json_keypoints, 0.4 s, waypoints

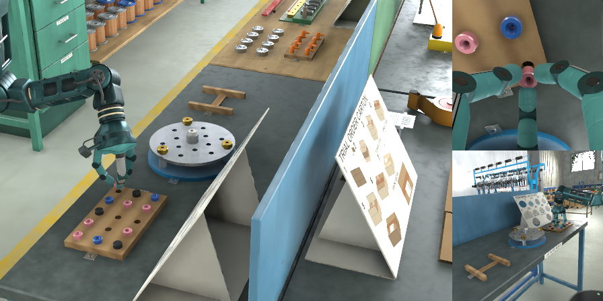R 268 -189 48, 0 0 -100, 7 100 0, 14, tips 0 -15 152, 14 8 152, -13 8 152. Base. Camera -131 -1537 940, 39 77 -50, 89 -45 1
{"arm": {"points": [267.3, -189.4, 168.1, 266.3, -206.5, 48.1, 268.9, -172.2, 48.1], "thumb": [0.0, -15.0, 151.8], "index": [13.8, 8.0, 151.5], "middle": [-13.4, 7.7, 151.8]}, "base": [0.0, 0.0, 0.000]}

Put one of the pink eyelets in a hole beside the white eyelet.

{"arm": {"points": [315.2, -172.4, 236.9, 314.7, -182.4, 116.9, 316.3, -162.5, 116.9], "thumb": [0.0, -3.6, 146.2], "index": [-1.4, -0.6, 142.4], "middle": [1.4, -0.6, 143.3]}}
